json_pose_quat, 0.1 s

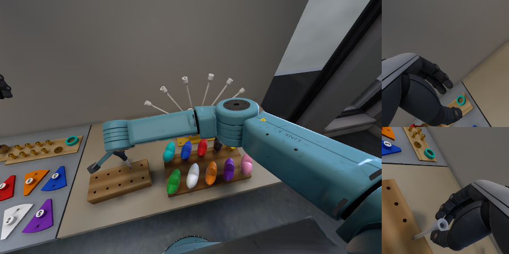R 459 167 156, 0 0 -100, 86 50 0, 18, tips 15 29 124, 24 61 125, 7 63 125. L 488 360 421, 0 -1 -100, -100 0 0, 36, tips 15 -22 125, 24 -72 125, 6 -73 125. Base. Head -13 48. Camera 125 -18 625, 65 -15 -74, -23 -97 0
{"right": {"position": [0.459, 0.167, 0.156], "rotation": [0.001, 0.499, 0.867, 0.001], "gripper": 0.018, "thumb": [0.015, 0.029, 0.124], "index": [0.024, 0.061, 0.125], "middle": [0.007, 0.063, 0.125]}, "left": {"position": [0.488, 0.360, 0.421], "rotation": [0.001, 0.706, -0.708, 0.003], "gripper": 0.036, "thumb": [0.015, -0.022, 0.125], "index": [0.024, -0.072, 0.125], "middle": [0.006, -0.073, 0.125]}, "base": [0.000, 0.000, 0.000], "head": [-0.227, 0.836]}

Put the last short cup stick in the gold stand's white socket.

{"right": {"gripper": 0.000, "thumb": [0.015, 0.033, 0.124], "index": [0.024, 0.056, 0.126], "middle": [0.007, 0.058, 0.125]}, "left": {"gripper": 0.035}}
